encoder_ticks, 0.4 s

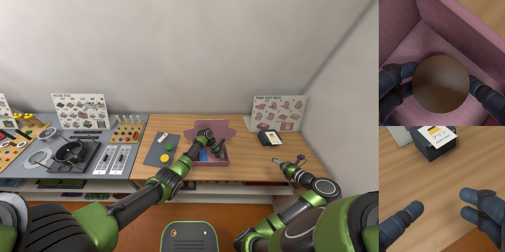R joints 60 -5 125 61 -98 63, 425 -508 192, 67 -32 -67, -47 -88 -5, 40, tips 0 -29 145, 12 28 147, -12 28 146. L joints -32 34 54 45 -87 56, 569 -208 37, 23 -33 -91, -82 -57 0, 48, tips 0 33 145, 12 -33 147, -12 -32 146. Torso joints 654. Base. Head 0 48. Camera 112 -2 838, 67 0 -74, 0 -100 0
2731,1992,3474,2742,938,2765,40,0,-29,145,12,28,147,-12,28,146,1679,2438,2668,2564,1060,2688,48,0,33,145,12,-33,147,-12,-32,146,654,0,0,2048,2049,2594

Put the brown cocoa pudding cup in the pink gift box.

2731,1992,3475,2742,938,2765,40,0,-29,146,12,28,147,-12,28,146,1680,2432,2726,2564,1023,2725,56,0,36,145,12,-36,147,-12,-37,146,654,0,0,2048,2050,2594
